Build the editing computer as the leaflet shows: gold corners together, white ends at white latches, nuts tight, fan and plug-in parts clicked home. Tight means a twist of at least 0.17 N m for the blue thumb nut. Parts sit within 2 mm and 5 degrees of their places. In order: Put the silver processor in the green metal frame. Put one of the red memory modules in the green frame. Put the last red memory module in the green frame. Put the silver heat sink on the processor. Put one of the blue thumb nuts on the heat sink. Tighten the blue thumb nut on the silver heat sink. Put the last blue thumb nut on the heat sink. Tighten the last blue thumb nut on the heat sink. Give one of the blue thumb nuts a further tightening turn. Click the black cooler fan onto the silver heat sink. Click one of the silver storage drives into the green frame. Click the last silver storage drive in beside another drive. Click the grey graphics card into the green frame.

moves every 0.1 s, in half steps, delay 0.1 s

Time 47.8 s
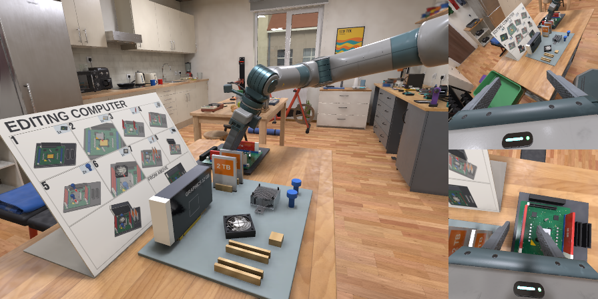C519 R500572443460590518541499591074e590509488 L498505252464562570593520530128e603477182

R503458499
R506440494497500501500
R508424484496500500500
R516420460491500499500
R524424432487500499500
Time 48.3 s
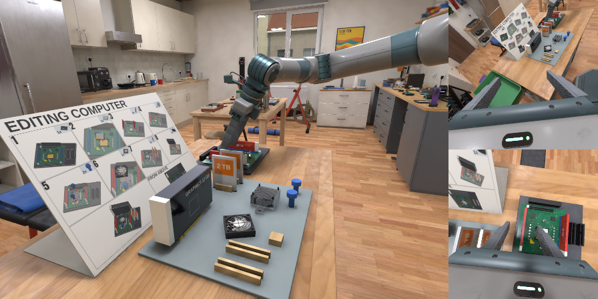C519 R500564442460590518541500591074e589506489 L498505252464562570593520530128e603477182

R535444401485498498500
R545462374482498498500e460494470
R551486353482498495500e450506459
R557504344480500490500
R561524345485502476500
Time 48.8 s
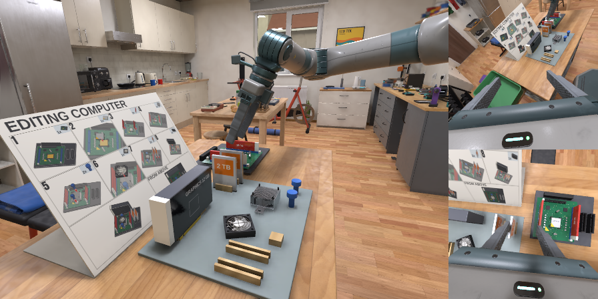C519 R507553422461592508540509591074e583503485 L498505252464562570593520530128e603477182

R564538351489502462500
R561548368492502452500
R554554390496502450500
R544552419496500457500
R532546447497500467500
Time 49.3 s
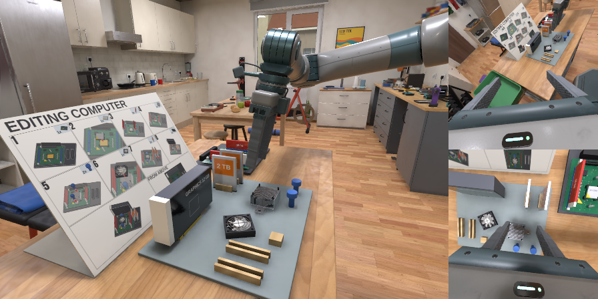C519 R518559395481598501543507590074e567508467 L498505251464562570593520530128e603477182

R521532471498500480500
R511520486
hold
hold
hold
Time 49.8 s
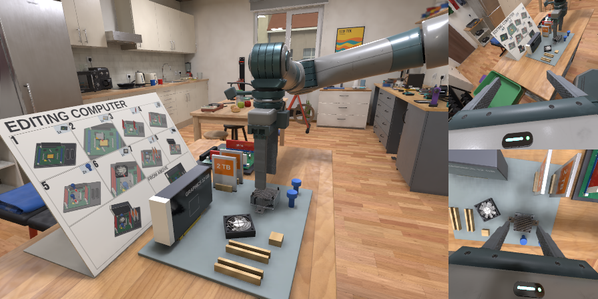C519 R523567385500600500544500590074e563512459 L498505252464562570593520530128e603476182

hold
R502502504
R503508502
R503518502
R503526499
R502534501
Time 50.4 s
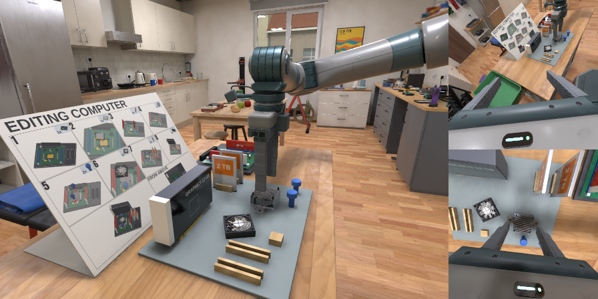C519 R523569385500600500544500590074e564513459 L498505252464562570593520530128e603477182

R502538501
R503538502
R503532502
R502522501
R503512499
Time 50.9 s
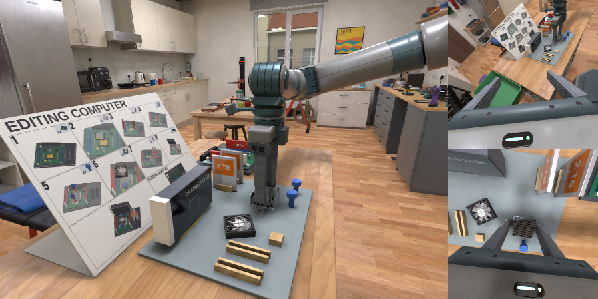C519 R523577385500600500544500590074e565517459 L498505252464562570593520530128e603477182

hold
hold
hold
R502498501500500500460
R502498501500500500460
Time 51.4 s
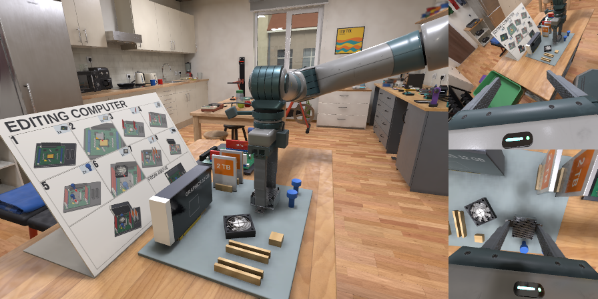C519 R523578385500600500544500590072e565518459 L498505251464562570593520530128e603477182

R502500501500500500460
R502500501500500500490
R502498501500500500490
R502492501500500500490
R502482504
R500458507499502502500
R499432516498504506500
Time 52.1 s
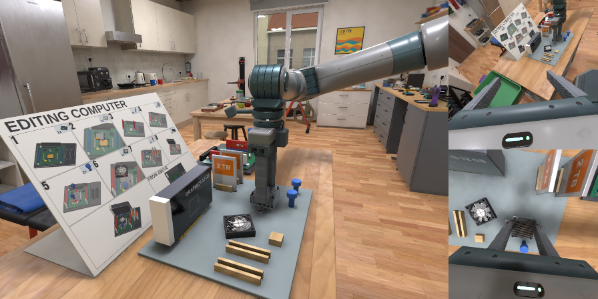C519 R523577385500600500544500590059e565518458 L498505252464562570593520530128e603477182

R493406529498514515500
R488392549497524524500
R480390575495540535500e537446571
R473400599493554541500e555454585
R469420623489570543500
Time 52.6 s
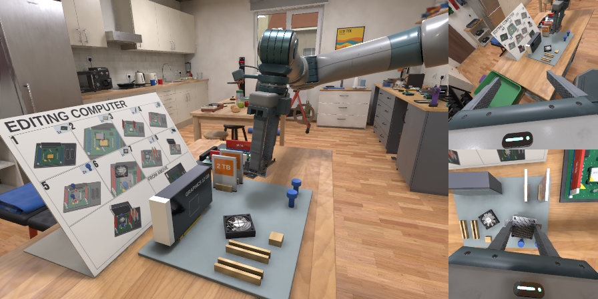C519 R520558394485599499557509582059e568509467 L498505251464562570593520530128e603477182

R467442638486582541500
R469466649481590533500
R470486654480592520500
R475504655478594505500
R480520654476592489500e552506538
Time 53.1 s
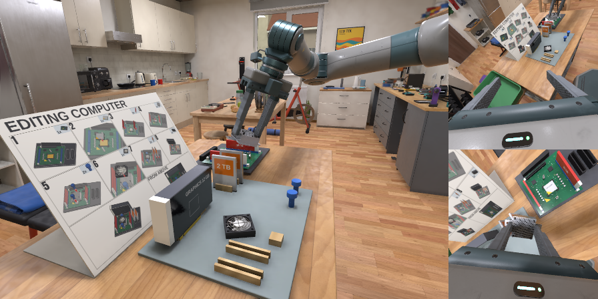C519 R513549422463593505588533534059e584507485 L498504252464562570593520530128e603477182

R486536648474590474500e531502522
R491546637474582462500
R495554615478570460500
R499556594483556460500
R500552567488538471500
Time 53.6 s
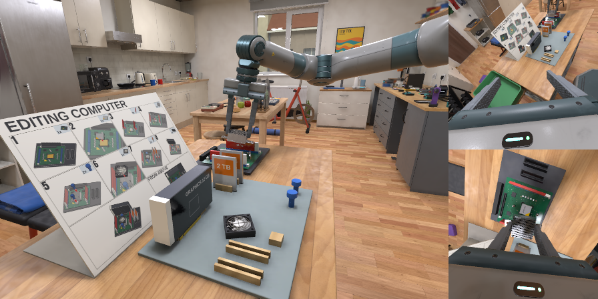C519 R509558451488599503595513473059e591508490 L498505252464562570593520530128e603477182

R503544544494522480500
R502528523
R504514509500504496500
R502504504
R502500501
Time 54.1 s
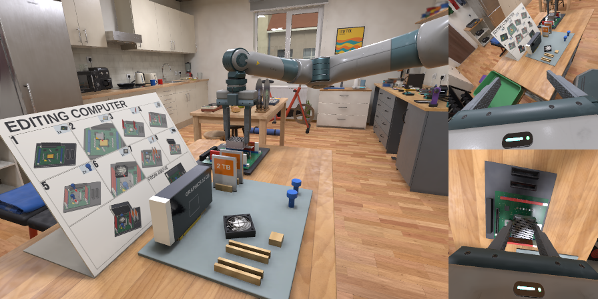C519 R509565458500600500592500460059e589510487 L498505252464562570593520530128e603477182

hold
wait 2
R502500501
R503506499499500502500
R503514499
R502518501
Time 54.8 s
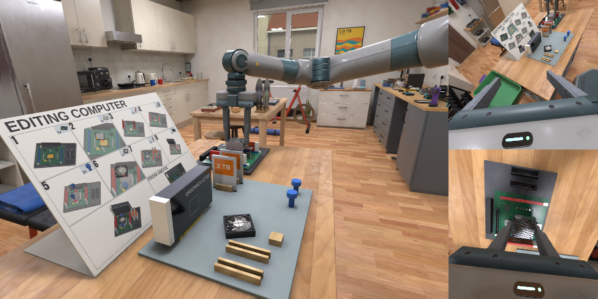C519 R509566458500600500591500460059e588510487 L498505252464562570593520530128e603477182

R502520501
R502518501
R504518500
R502518501
R502514501
